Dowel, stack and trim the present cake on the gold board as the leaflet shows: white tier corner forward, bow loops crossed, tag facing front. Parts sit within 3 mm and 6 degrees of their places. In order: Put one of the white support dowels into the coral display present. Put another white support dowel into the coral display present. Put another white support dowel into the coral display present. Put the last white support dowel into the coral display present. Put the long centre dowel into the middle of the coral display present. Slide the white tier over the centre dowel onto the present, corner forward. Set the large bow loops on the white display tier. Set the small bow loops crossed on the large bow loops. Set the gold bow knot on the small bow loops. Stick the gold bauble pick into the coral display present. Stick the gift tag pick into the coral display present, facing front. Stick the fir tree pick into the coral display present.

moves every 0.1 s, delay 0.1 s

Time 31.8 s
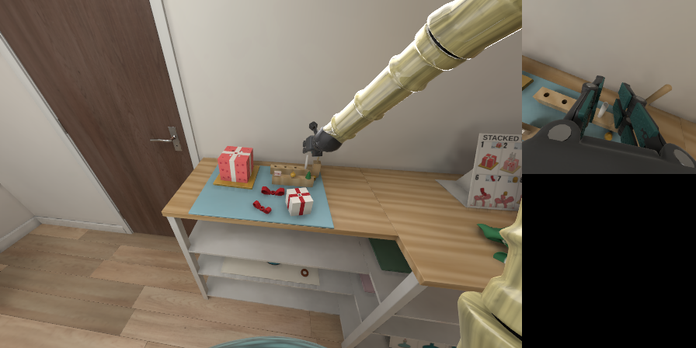C535 R554594431501556583600500499027e580473307

hold
R500500500
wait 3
R500504501
R500509503
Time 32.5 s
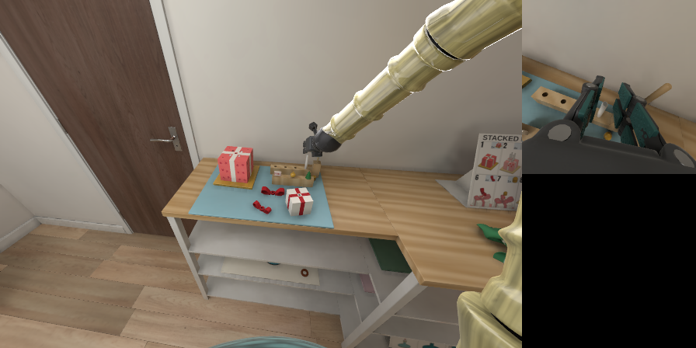C535 R554594431501556583600500499027e580473307

R501515506
R501517507
R500514505
R499508503500500500500
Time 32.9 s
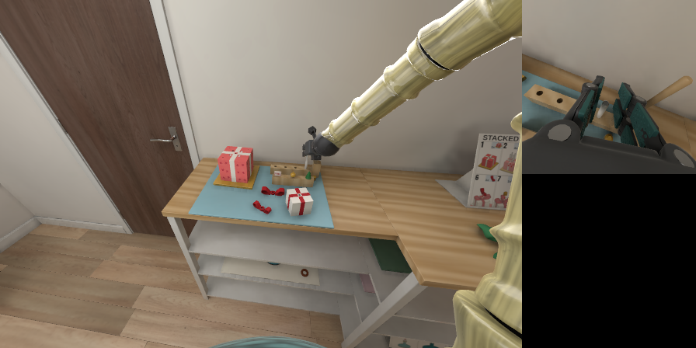C535 R554601434501556583600500499027e582478313

R499503501
hold
hold
R500500500500500500483
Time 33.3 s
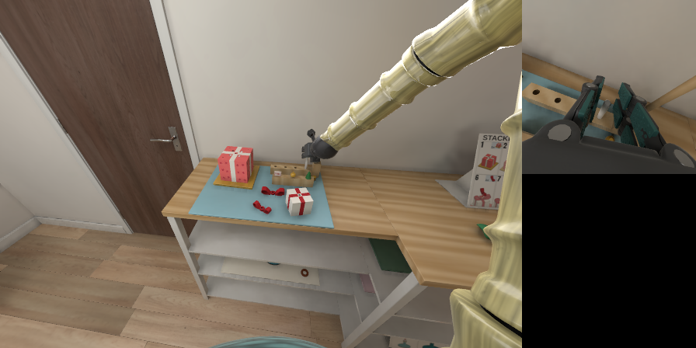C535 R554602434501556583600500499027e583478314

hold
hold
hold
R500499499500500500497
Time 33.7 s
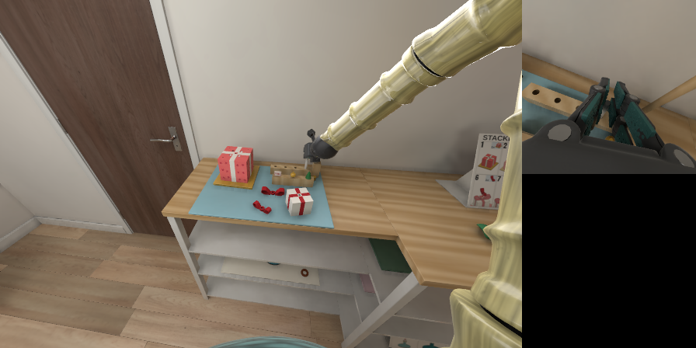C535 R554602434501556583600500499012e583478314

hold
hold
hold
R500495500
R500488500
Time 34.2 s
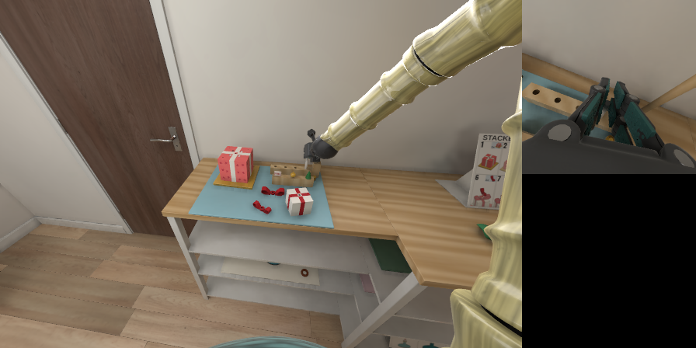C535 R554602434501556583600500499011e583478313

R499477500e488486485
R498468499e483481479
R497464499e482480476
R496465500500499500500e481482478
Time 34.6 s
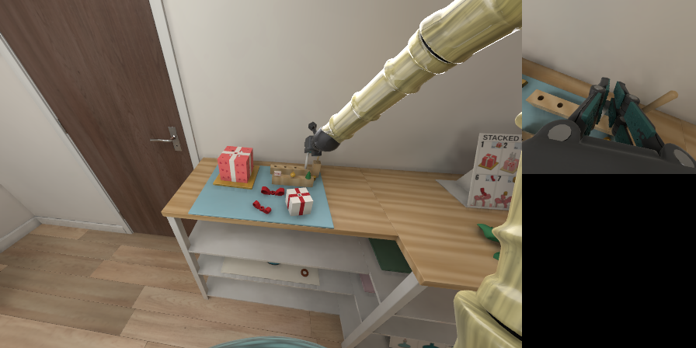C535 R554591434501556583600500499011e577471305

R487469501500498500500e480485482
R474475502500496500500e479489487
R462479502500494500500
R454481502500494500500
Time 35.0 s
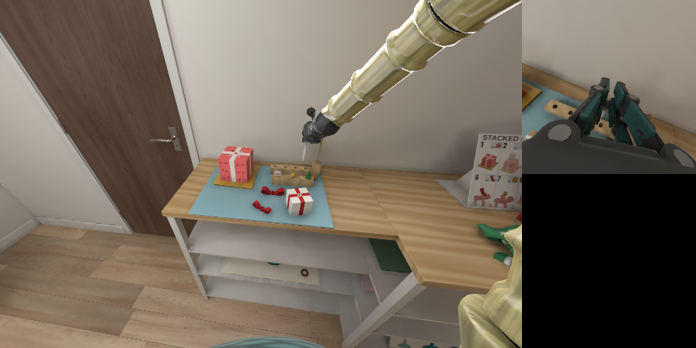C535 R546578435497556583600500503011e568466299

R451484502500494500500
R449486502500493500500
R449488502500493500500
R449489502500493500500
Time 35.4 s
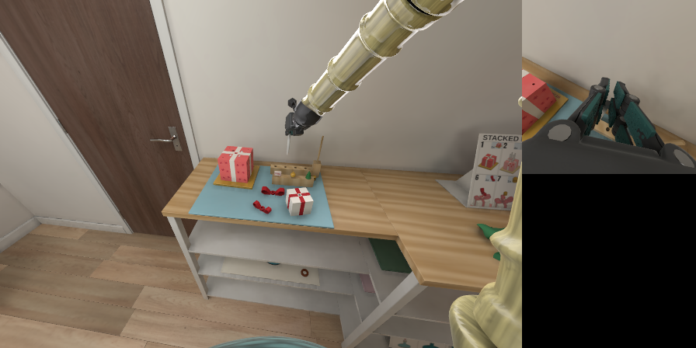C535 R524572436489556582599500513011e555464298

R448490503500493500500
R448491502500493500500
R448492502500493500500
R449493502501493501500
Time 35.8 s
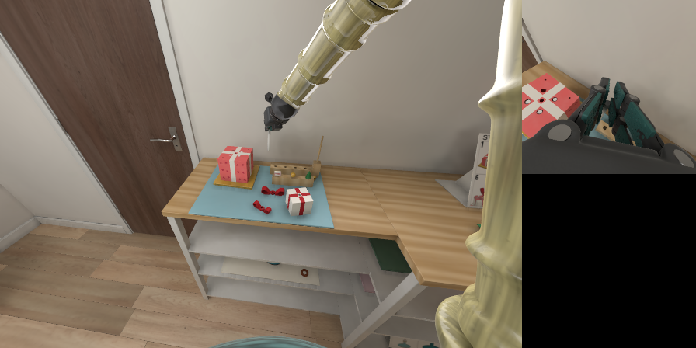C535 R502568437481556580597499523011e543465299

R448494502501493501500
R450495503500493500500
R454497502500493500500
R459499501500494500500
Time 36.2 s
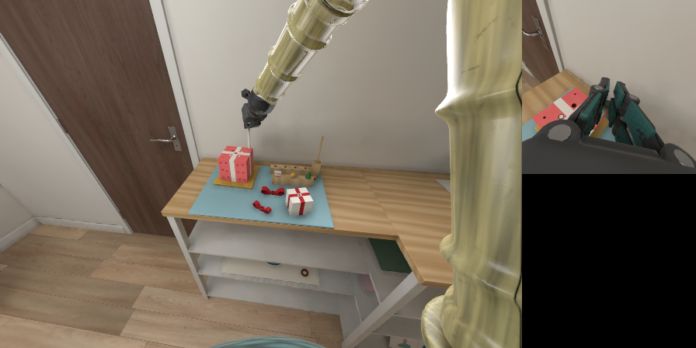C535 R479566438473556578594499533011e533467301

R468502501500496501500
R476504501501497501500
R484504501501497500500
R492504500500498500500
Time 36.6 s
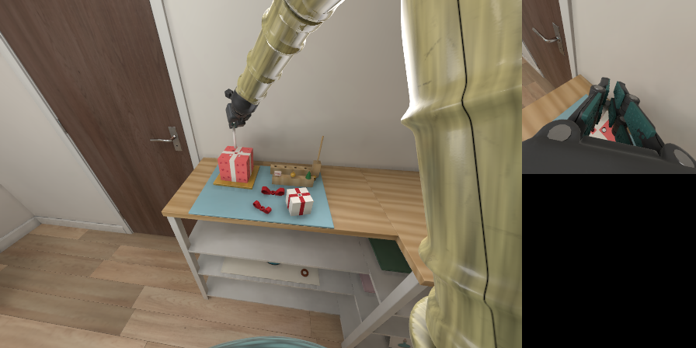C535 R466567439468556577592500538011e528470304

R497502499
hold
R500500500
hold
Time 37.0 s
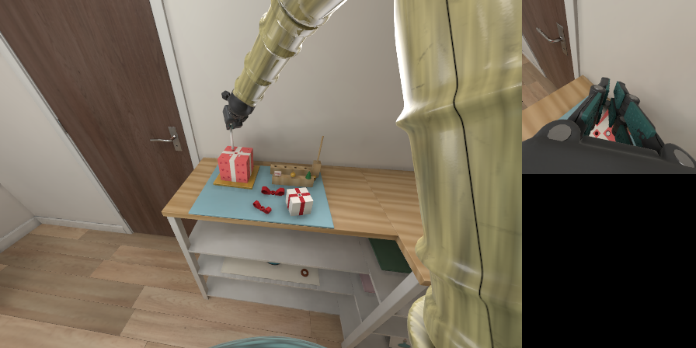C535 R465568439467556576592500539011e529470305

hold
hold
hold
R500502500
R500504500e499501502
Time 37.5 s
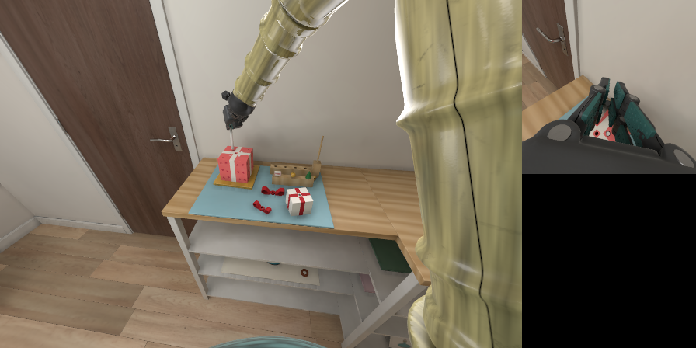C535 R465568439467556576592500539011e529470305

R500506500e499501503
R500507499e501502504
R500508499
R500511500
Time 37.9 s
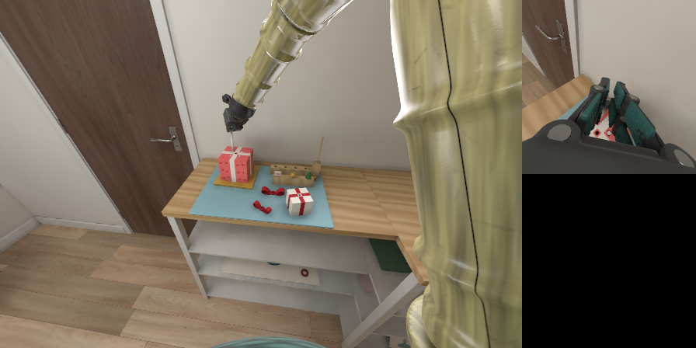C535 R465571439467556576592500539011e529471307

R500519500
R500527500
R500532501
R500532501
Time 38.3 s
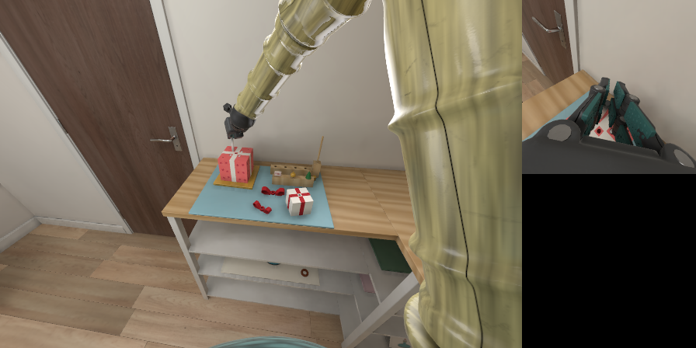C535 R465582439467556576592500539011e533475314

R500528500
R500522499e504511514
R500515499
R499508500
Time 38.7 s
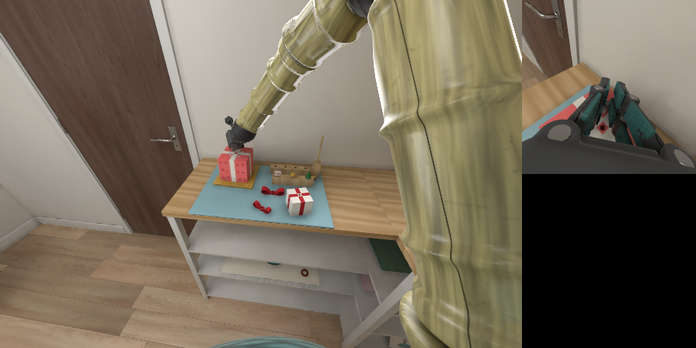C535 R465592439467556576592500540011e535480321

R500503500
hold
hold
hold
hold
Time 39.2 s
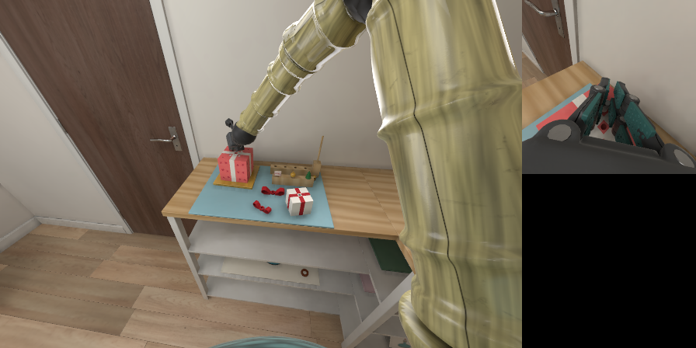C535 R465593439467556576592500540011e536481321

R500500500500500500519
hold
hold
hold
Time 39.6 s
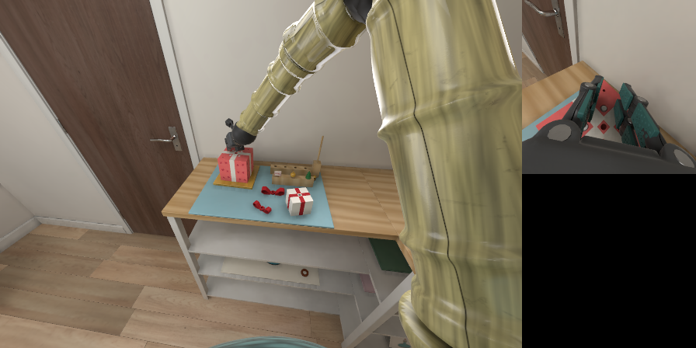C535 R465593439467556576592500540030e536481321

hold
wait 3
R501495499
R505490498
R517485497500501500500
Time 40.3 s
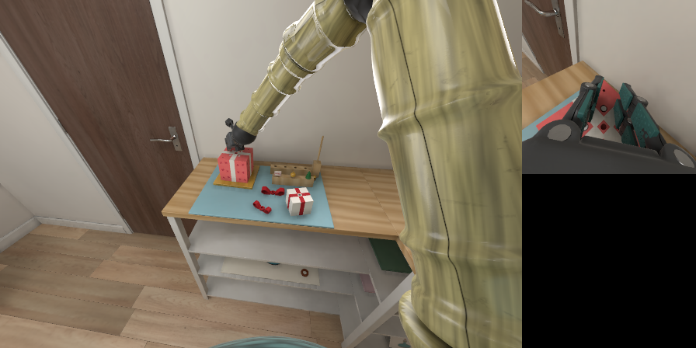C535 R465592439467556576592500540030e536479320

R529483495500502500500
R539482493500502500500
R546482492500503500500
R550483492500503500500e532485481
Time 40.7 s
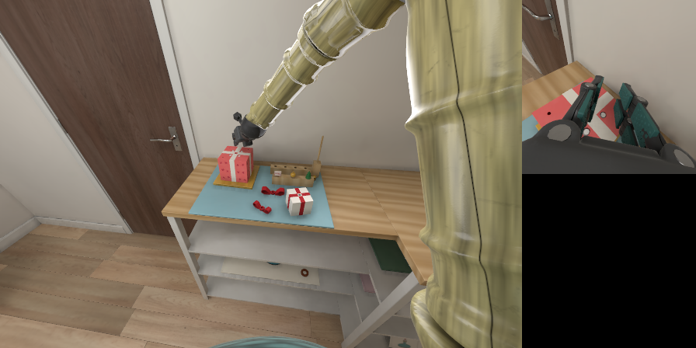C535 R479584436469556577593500537030e549473313

R550485492500503500500
R550487492500503499500
R551488492499503499500
R551489491499503500500
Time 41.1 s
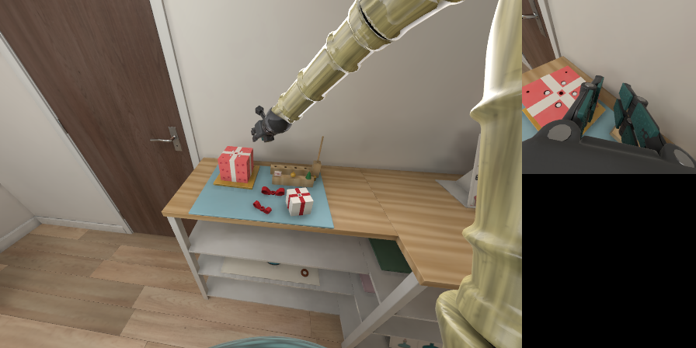C535 R501578433473556579594499533030e564469305

R552490491500503500500
R552491492500503500500
R552492492500503500500e530496479
R551494492500503500500e528497480
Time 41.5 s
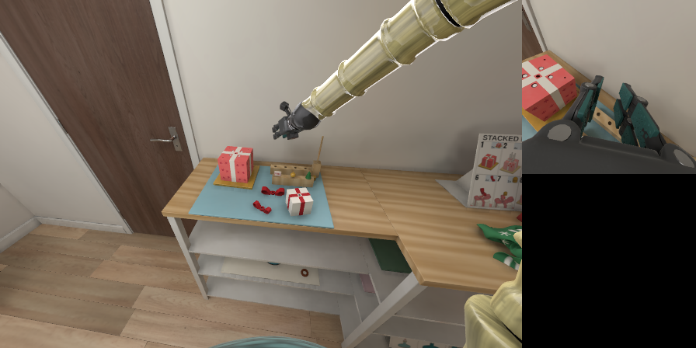C535 R524574429476556580596500529030e580467296

R551496491500503499500e531499481
R552498492500503499500e532502482
R552501492499503500500e533504483
R549506492499503500500
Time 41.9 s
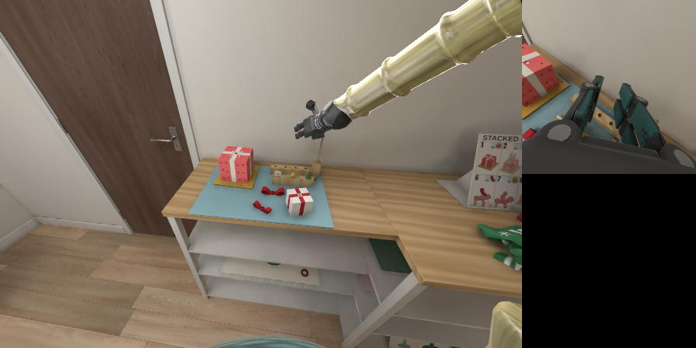C535 R548572425479555581597500525030e596468288

R545512492500503499500
R536520494500503500500
R525525496500503500500
R513526499
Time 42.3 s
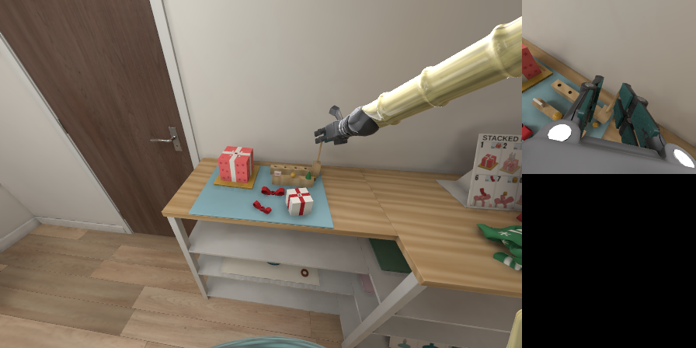C535 R566579422483556581598500521030e610474286

R504524499500502499500
R500517499
R499510500500501500500
R499505500
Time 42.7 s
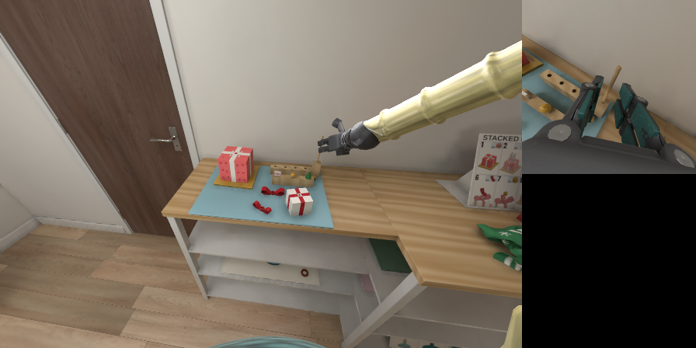C535 R568588421485556582598499519030e614478291

hold
hold
hold
hold
hold
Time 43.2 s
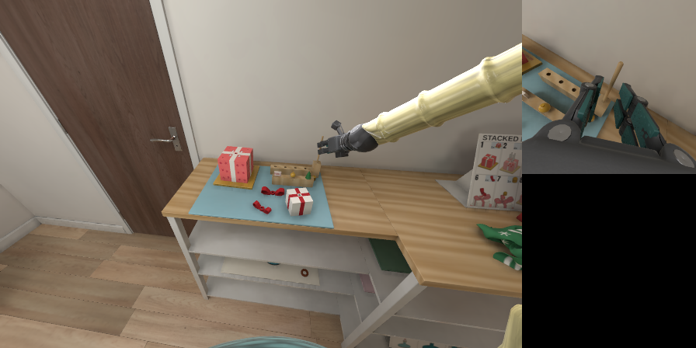C535 R568589422485556582598500518030e614478291

hold
R499500503
R499502507e495501507
R498506514
R497508519
R497508519
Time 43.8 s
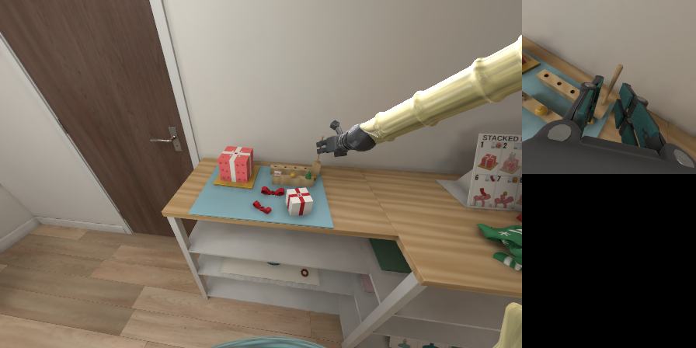C535 R567590426485556582598500519030e612480296

R498506516
R497504510
R498502505
R499501502
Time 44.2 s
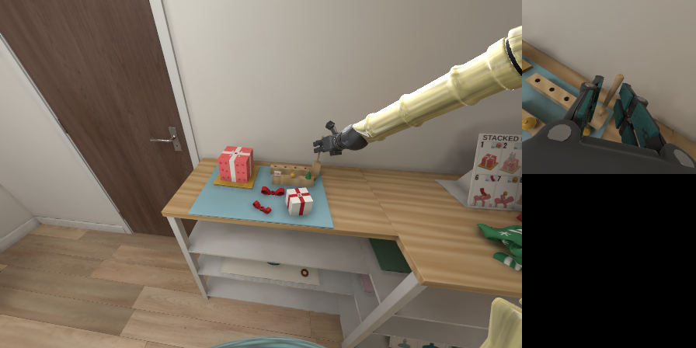C535 R566593432485556581598500519030e611483301

hold
hold
R500499500500501500477
hold
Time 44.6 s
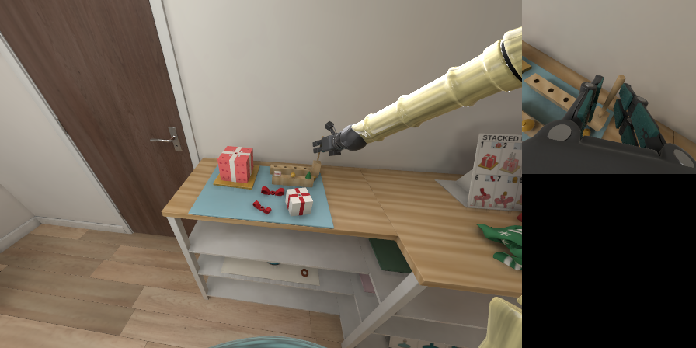C535 R566593433485556582598500518030e610483301

hold
hold
hold
hold
R499494500
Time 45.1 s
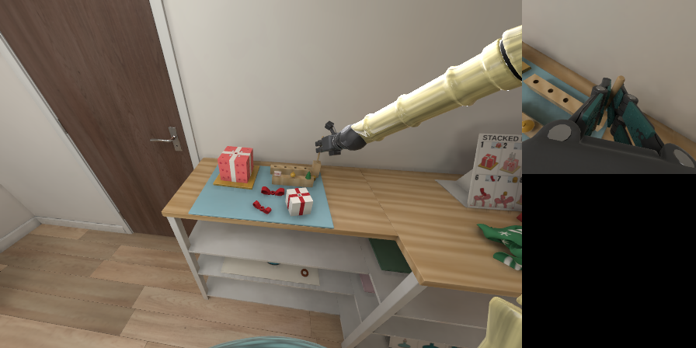C535 R566593433485556582598500518007e610482301

R499486500
R499474499
R499463499
R499455499
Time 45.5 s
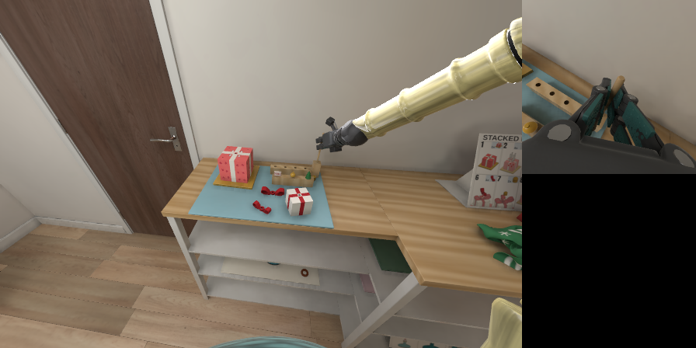C535 R566585432485556582598500518007e606476296

R498452500
R498457500
R496466500500499500500
R486478500
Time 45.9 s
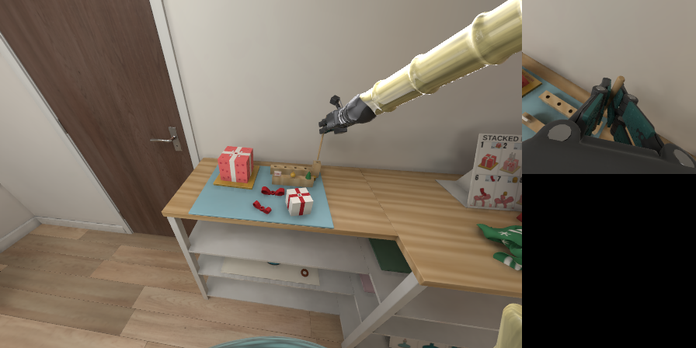C535 R566566433485556582598500518007e596467287

R473486501500498500500
R458490501500497499500
R449491500500497500500
R445493499500497500500
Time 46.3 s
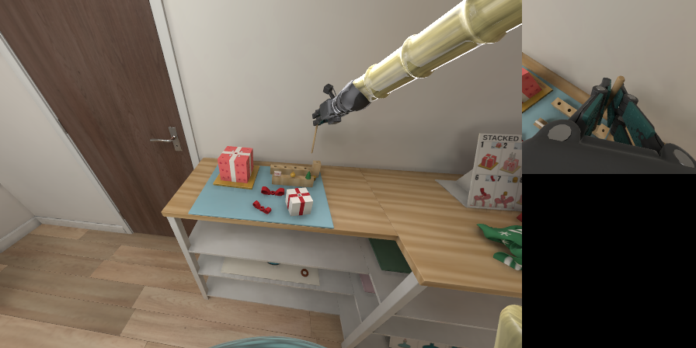C535 R552560433483556581598499522007e584463287

R445494499500496500500
R445494500500496500500
R445494500500496500500
R444496499500496500500
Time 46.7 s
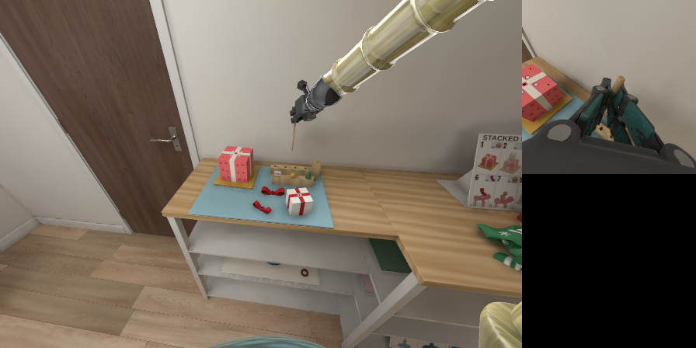C535 R528557433478556580596499526007e567461289

R444497499500496500500
R444497500500496500500
R444497500500496500500
R444499499501496501500
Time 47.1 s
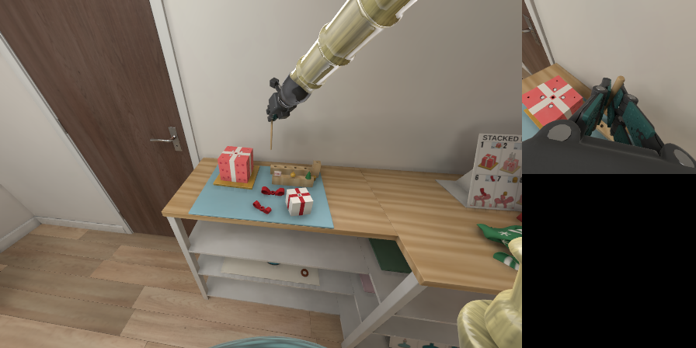C535 R503556433474557578595499532007e550461291

R445500499501496501500
R450501500500497500500
R454501500500497500500
R462504499500497500500
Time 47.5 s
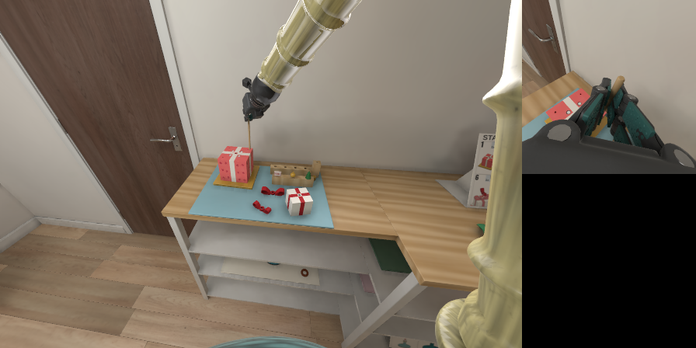C535 R480557433470556577593499536007e535463293

R473505499
R484506500
R490504500501499500500
R495503499
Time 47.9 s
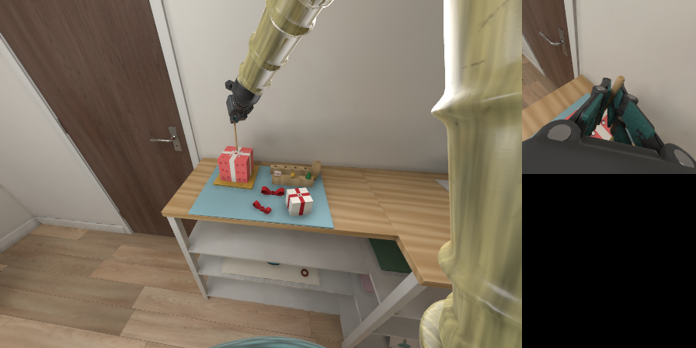C535 R469559433469556576592499538007e529464295

R500501500500499501500
hold
hold
hold
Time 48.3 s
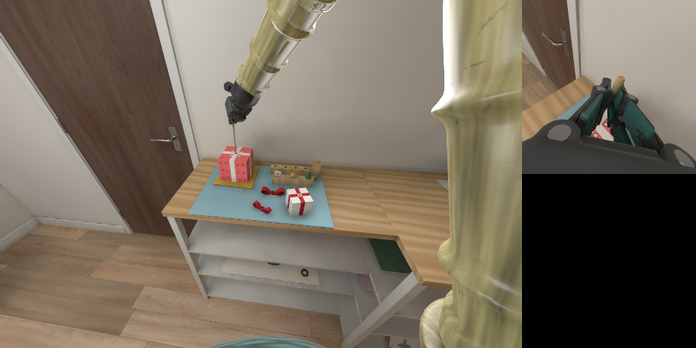C535 R468559433467556576592500539007e531465296

hold
hold
R501502499
R500504499
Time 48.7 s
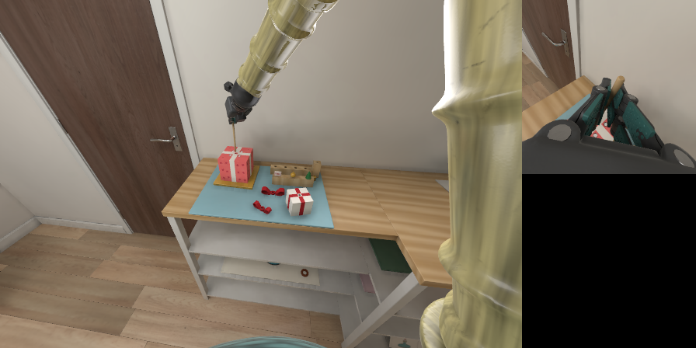C535 R469559433467556576592500539007e532465296

R500505500
R500506500
R500508500
R500511500
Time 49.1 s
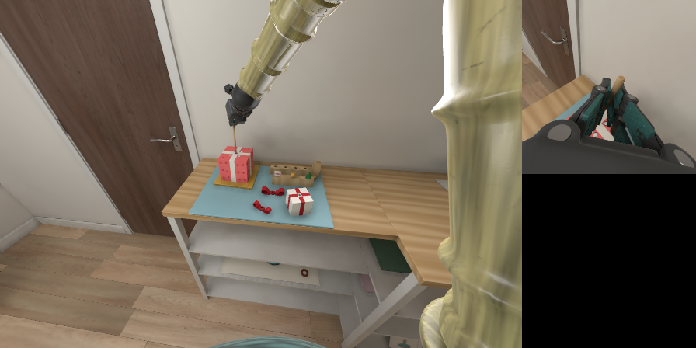C535 R469562433467556576592500539007e533466298

R499520499
R500529499
R501536500
R500537501
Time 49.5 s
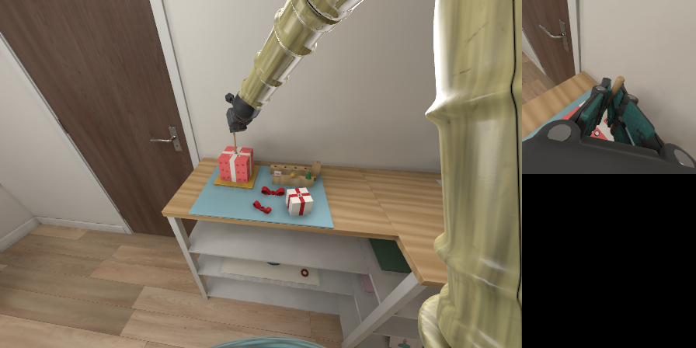C535 R469572433467556576592500539007e539470307

R500535500e510516525
R500530499e506514521
R500522499e507512517
R500516500e506509513
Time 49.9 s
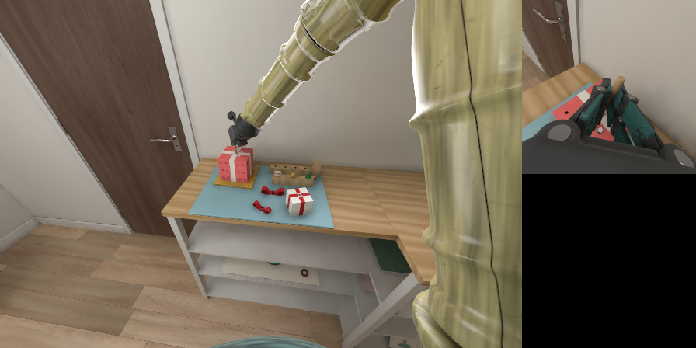C535 R469587433467556576592500540007e543476317

R500511500e503506509
R499506499e502504505
R499502499e501502502
Re500501501
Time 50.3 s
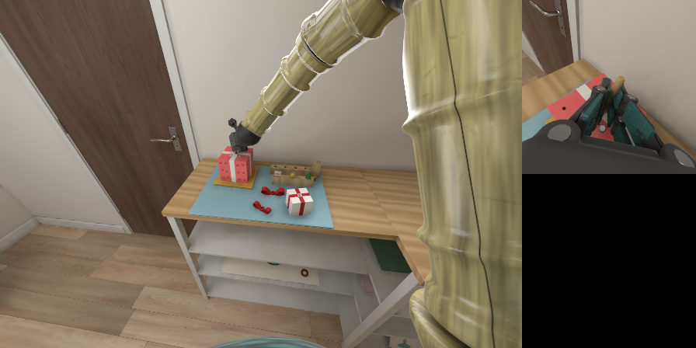C535 R469591433467556576592500540007e544478319

hold
R500501500
R500501500500500499519
hold
hold
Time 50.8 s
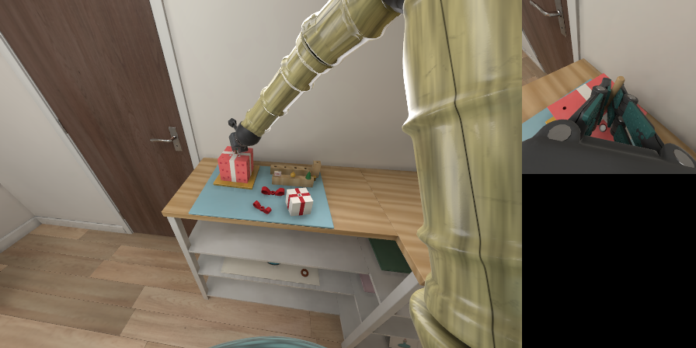C535 R469591433468556576592499540015e543478319

hold
hold
hold
hold
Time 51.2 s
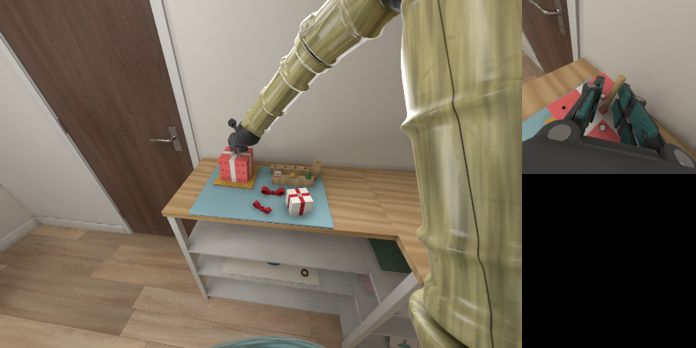C535 R469591433468556576592499540026e543478319

hold
R502496496
R503491492
R506482485
R509476481500498500500
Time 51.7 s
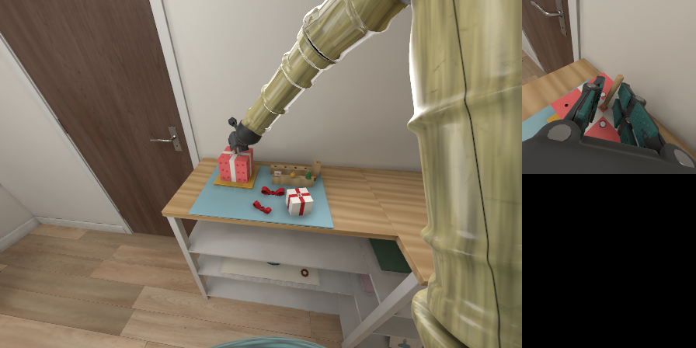C535 R470587429468556576592499540026e544474314

R512471482500493500500
R515472485499489500500
R523480483499486500500
R530488479499484500503
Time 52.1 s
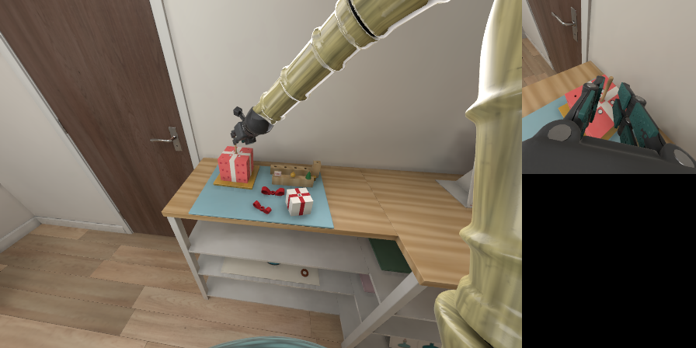C535 R477576421457556571585499552026e564470307

R535495476499483500500
R536501474499483500519
R536506474500482500500
R536509474500482500500
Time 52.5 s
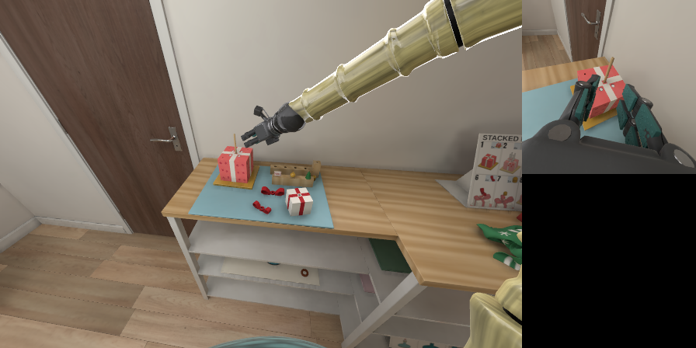C535 R493575410441557558569499572047e599478305

R537513473499482500521e572537493
R538514472499481500500e569541491
R538517472499480499530e563542489
R538518473499480499500
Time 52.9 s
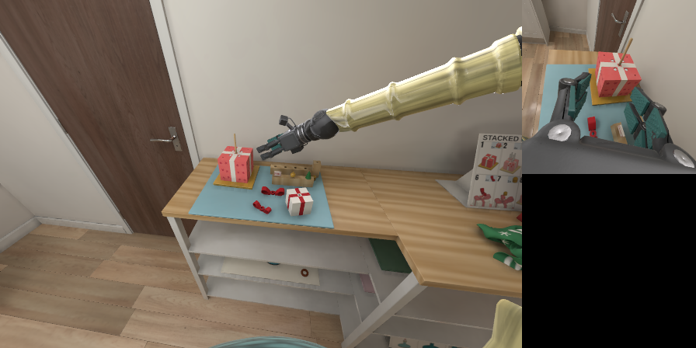C535 R509581398428557539547499588079e628495300

R537520473499481500528
R537522473499481500500
R537524474499481499513
R535525475499481499500e532538491
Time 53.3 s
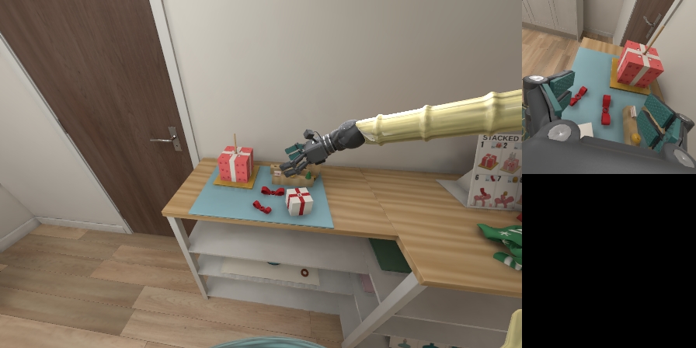C535 R525590386420558517521499598112e647512294

R531527477499482499500e527536494
R527528480499483499500
R521526484499486499500
R515523489500488499500
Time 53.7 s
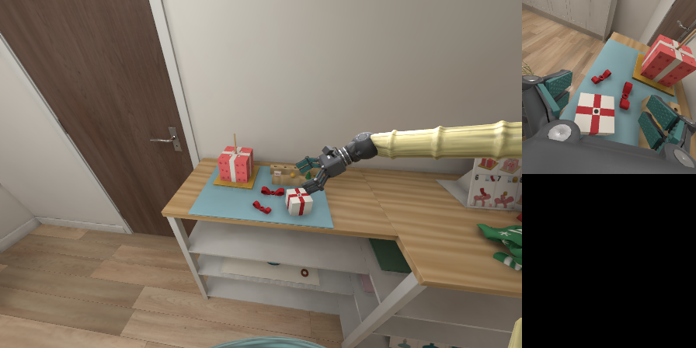C535 R537601377419558498497500600112e657526292

R509518493500491499500
R504512497499495499500
R501507499499497499500
R500503499
